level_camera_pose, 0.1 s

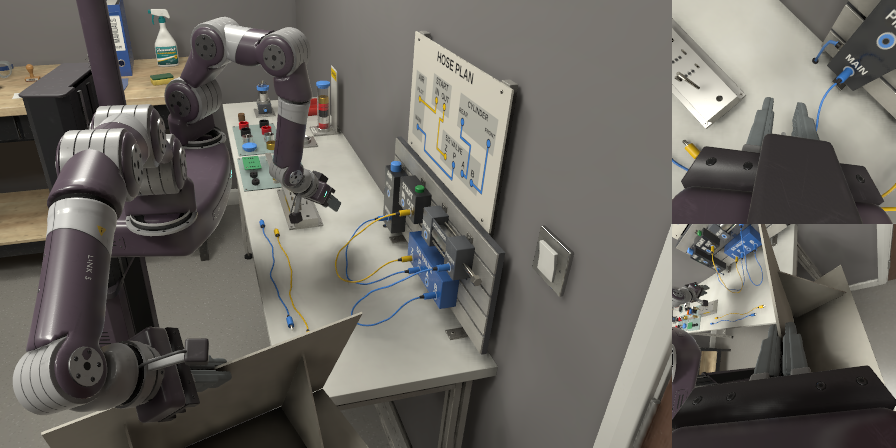R -155 538 529, 47 62 62, 38 49 -78, 7. L -14 725 1328, 46 70 56, 78 0 -63, 27. Base. Camera 847, 0 51 86, 100 0 0
R461634382547562562538549422007 L496681582546570556578500437027 B500500500

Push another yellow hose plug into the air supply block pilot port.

R461634382547562563538550422000 L488682582532570564589500455027
